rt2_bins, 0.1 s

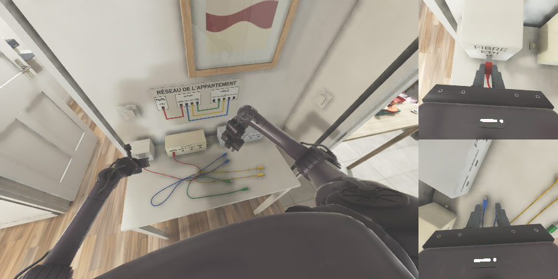R 527 -280 98, 19 -9 -98, -86 -50 -13, 30. L 614 210 47, 57 -4 -82, -8 -100 0, 14. Base. Head -18 51. Camera 129 -24 740, 59 -19 -78, -31 -95 0

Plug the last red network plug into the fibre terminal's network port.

0 128 128 128 128 128 128 186 131 128 128 128 128 128 254 128 128 128 128 128
